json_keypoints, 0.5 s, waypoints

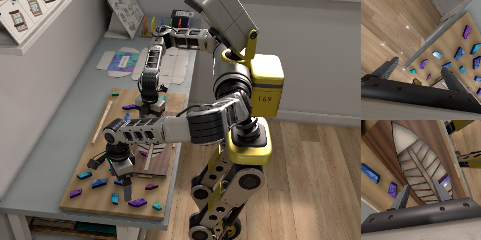R 346 -50 82, 0 0 -100, -93 37 0, 60. L 386 379 172, 0 1 -100, 50 -87 -1, 110. Base. Camera 180 1257 1097, 3 -80 -60, -100 -6 3
{"right": {"points": [346.6, -50.7, 201.8, 383.3, -64.8, 81.7, 309.3, -35.5, 82.0]}, "left": {"points": [386.6, 378.0, 291.9, 418.8, 322.4, 171.4, 353.7, 435.0, 172.3]}, "base": [0.0, 0.0, 0.000]}

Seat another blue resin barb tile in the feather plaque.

{"right": {"points": [441.4, -142.8, 193.3, 462.7, -176.4, 73.1, 420.0, -108.0, 73.5]}, "left": {"points": [386.6, 378.0, 291.7, 418.8, 322.5, 171.2, 353.7, 435.0, 172.1]}, "base": [-0.1, 0.0, 0.000]}
